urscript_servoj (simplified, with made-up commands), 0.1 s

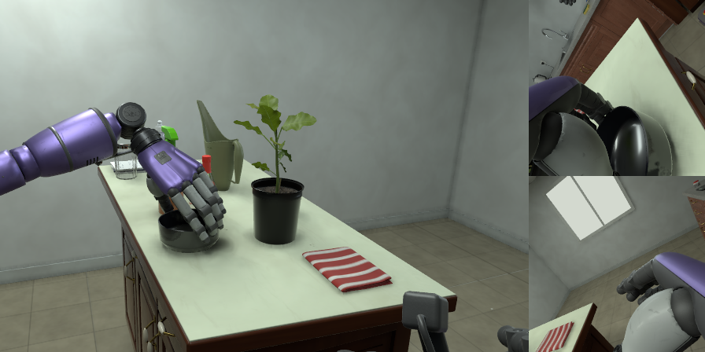R joints 40 26 -30 142 30 -77 103, 636 -22 243, 21 91 -37, 97 -22 0, 168, tips 26 -19 216, 37 182 218, 7 183 219, -22 184 213, -49 181 180. L joints -12 74 38 85 112 -86 -93, 595 859 61, 38 6 -92, -26 96 -5, 168, tips 26 25 214, 37 -187 217, 7 -179 219, -22 -176 213, -48 -168 186. Torso joints 408. Camera 286 -315 555, 40 87 -28, 91 -41 4
right: servoj([0.6960, 0.4606, -0.5247, 2.4857, 0.5295, -1.3518, 1.7912])
right: rq_move(0)
right: set_thumb([0.026, -0.019, 0.216])
right: set_index([0.037, 0.182, 0.218])
right: set_middle([0.007, 0.183, 0.219])
right: set_ring([-0.022, 0.184, 0.213])
right: set_little([-0.049, 0.181, 0.180])
left: servoj([-0.2132, 1.2855, 0.6546, 1.4755, 1.9514, -1.4984, -1.6229])
left: rq_move(0)
left: set_thumb([0.026, 0.025, 0.214])
left: set_index([0.037, -0.187, 0.217])
left: set_middle([0.007, -0.179, 0.219])
left: set_ring([-0.022, -0.176, 0.213])
left: set_little([-0.048, -0.168, 0.186])
set_torso([0.408])

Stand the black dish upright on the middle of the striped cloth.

left: servoj([-0.2123, 1.2857, 0.6520, 1.4743, 1.9527, -1.4976, -1.6252])
left: rq_move(27)
left: set_thumb([0.027, -0.003, 0.221])
left: set_index([0.037, -0.173, 0.221])
left: set_middle([0.007, -0.175, 0.220])
left: set_ring([-0.022, -0.178, 0.212])
left: set_little([-0.049, -0.177, 0.182])
